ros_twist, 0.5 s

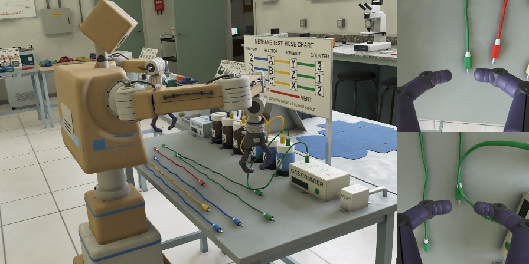R 426 -305 80, 3 6 -100, 100 8 3, 26, tips 0 -22 130, 0 21 131. L 364 364 79, 4 -5 -100, -99 -10 -3, 27, tips 0 22 130, 0 -22 131. Base. Camera -321 -1466 629, 41 87 -28, 90 -44 -7

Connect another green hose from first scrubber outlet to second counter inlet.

right_twist: {linear: {x: -0.003, y: -0.009, z: -0.006}, angular: {x: -0.09, y: 0.06, z: 0.02}}
right_gripper: {position: 0.026}
right_thumb: {thumb_x: 0.000, thumb_y: 0.000, thumb_z: 0.000}
right_index: {index_x: 0.000, index_y: 0.000, index_z: 0.000}
left_twist: {linear: {x: -0.009, y: 0.013, z: -0.007}, angular: {x: 0.08, y: 0.06, z: 0.00}}
left_gripper: {position: 0.027}
left_thumb: {thumb_x: 0.000, thumb_y: 0.000, thumb_z: 0.000}
left_index: {index_x: 0.000, index_y: 0.000, index_z: 0.000}
cmd_vel: {linear: {x: 0.000, y: 0.000}, angular: {z: 0.000}}
